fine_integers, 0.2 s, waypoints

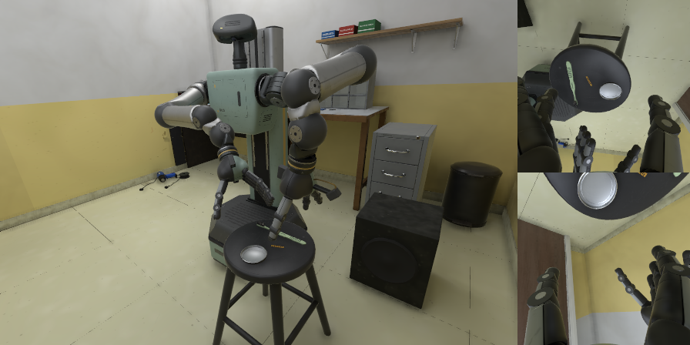R 489 388 620, 33 62 -71, -80 58 13, 126, tips 0 -75 145, 23 74 147, 0 74 147, -23 74 147. L 457 520 610, -7 -21 -98, 100 -1 -7, 126, tips 0 76 145, 23 -102 129, 0 -74 147, -23 -102 129. Camera 905 801 933, -71 -61 -35, -63 77 -5
48867,38827,61964,-10548,22039,6000,12610,0,-7534,14507,2303,7368,14672,0,7368,14672,-2303,7368,14672,45722,52011,61015,21505,21348,-3013,12610,0,7555,14499,2303,-10238,12928,0,-7406,14654,-2303,-10238,12928

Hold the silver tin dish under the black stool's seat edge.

48824,38824,61848,-10549,22047,5990,12610,0,-7528,14510,2303,7360,14675,0,7360,14675,-2303,7360,14675,45787,51986,60887,21504,21346,-3011,12610,0,7573,14487,2303,-10244,12922,0,-7408,14653,-2303,-10244,12921
